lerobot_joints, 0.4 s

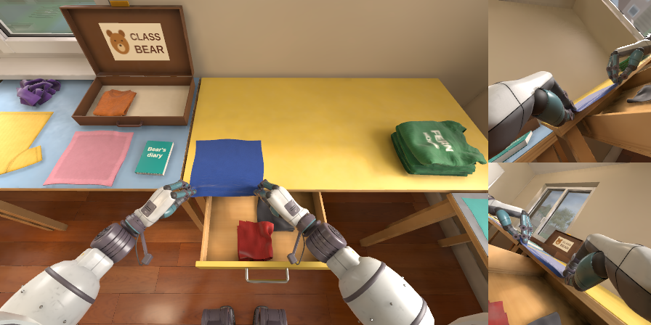R joints 3 36 -26 120 -19 5 38, 480 -54 754, 59 50 -63, 48 41 78, 0, tips 19 48 153, 30 61 155, 7 60 154. L joints -5 44 -11 117 -15 19 44, 478 191 757, 60 -50 -62, -48 40 -78, 0, tips 20 -52 153, 31 -64 155, 6 -59 154. Torso joints 465. Base. Head 0 58. Camera 193 0 1410, 53 0 -85, 0 -100 0
{"right_j1.pos": 3.3, "right_j2.pos": 35.8, "right_j3.pos": -25.5, "right_j4.pos": 120.0, "right_j5.pos": -18.5, "right_j6.pos": 5.3, "right_j7.pos": 37.9, "right_grip.pos": 0, "right_thumb_x.pos": 18.6, "right_thumb_y.pos": 48.3, "right_thumb_z.pos": 153.2, "right_index_x.pos": 29.9, "right_index_y.pos": 61.4, "right_index_z.pos": 154.5, "right_middle_x.pos": 6.7, "right_middle_y.pos": 60.1, "right_middle_z.pos": 154.1, "left_j1.pos": -5.1, "left_j2.pos": 44.0, "left_j3.pos": -11.2, "left_j4.pos": 116.8, "left_j5.pos": -14.7, "left_j6.pos": 18.6, "left_j7.pos": 43.7, "left_grip.pos": 0, "left_thumb_x.pos": 19.6, "left_thumb_y.pos": -52.4, "left_thumb_z.pos": 152.8, "left_index_x.pos": 30.9, "left_index_y.pos": -64.2, "left_index_z.pos": 155.5, "left_middle_x.pos": 6.1, "left_middle_y.pos": -58.8, "left_middle_z.pos": 153.7, "t1.pos": 465.3, "forward.pos": 0.0, "left.pos": 0.0, "turn_left.pos": 0.0, "pan.pos": 0.1, "tilt.pos": 58.0}

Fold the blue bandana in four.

{"right_j1.pos": 4.5, "right_j2.pos": 37.4, "right_j3.pos": -26.5, "right_j4.pos": 121.5, "right_j5.pos": -18.0, "right_j6.pos": 2.5, "right_j7.pos": 38.6, "right_grip.pos": 0, "right_thumb_x.pos": 25.8, "right_thumb_y.pos": 82.7, "right_thumb_z.pos": 137.8, "right_index_x.pos": 28.5, "right_index_y.pos": 38.3, "right_index_z.pos": 143.5, "right_middle_x.pos": 7.3, "right_middle_y.pos": 49.2, "right_middle_z.pos": 148.1, "left_j1.pos": -4.6, "left_j2.pos": 46.1, "left_j3.pos": -11.7, "left_j4.pos": 118.5, "left_j5.pos": -14.3, "left_j6.pos": 15.7, "left_j7.pos": 45.0, "left_grip.pos": 0, "left_thumb_x.pos": 26.1, "left_thumb_y.pos": -84.8, "left_thumb_z.pos": 137.3, "left_index_x.pos": 27.9, "left_index_y.pos": -38.3, "left_index_z.pos": 143.5, "left_middle_x.pos": 6.9, "left_middle_y.pos": -49.6, "left_middle_z.pos": 148.5, "t1.pos": 465.3, "forward.pos": 0.0, "left.pos": 0.0, "turn_left.pos": 0.0, "pan.pos": 0.1, "tilt.pos": 58.0}
